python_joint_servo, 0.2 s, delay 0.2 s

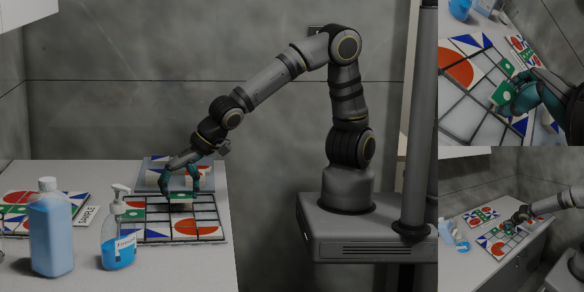R joints -50 7 -30 118 -19 22 33, 478 146 961, -1 0 -100, 100 7 -1, 46, tips 14 9 105, 18 67 105, 3 68 105. Torso joints 518. Base. Camera 416 1590 1490, -2 -96 -27, -100 2 1
arm.servo_j([-0.872, 0.124, -0.516, 2.056, -0.334, 0.383, 0.581])
arm.gripper.move(0.046)
arm.move_thumb(0.014, 0.009, 0.105)
arm.move_index(0.018, 0.067, 0.105)
arm.move_middle(0.003, 0.068, 0.105)
torso.move(0.518)
base.move(0.000, 0.000, 0.000)

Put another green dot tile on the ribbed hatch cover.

arm.servo_j([-0.978, 0.195, -0.557, 2.038, -0.353, 0.352, 0.678])
arm.gripper.move(0.032)
arm.move_thumb(0.014, 0.020, 0.104)
arm.move_index(0.018, 0.061, 0.104)
arm.move_middle(0.003, 0.063, 0.104)
